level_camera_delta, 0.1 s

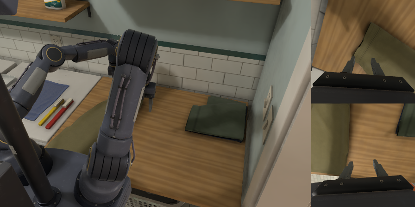R -63 729 853, -2 100 -1, 99 2 -12, 60. L -198 817 1133, 1 100 -1, 10 -1 -100, 48. Base. Camera 927, 0 64 77, 100 1 0

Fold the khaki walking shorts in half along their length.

R499504525501503502500 L494500503498484499500 B500500500
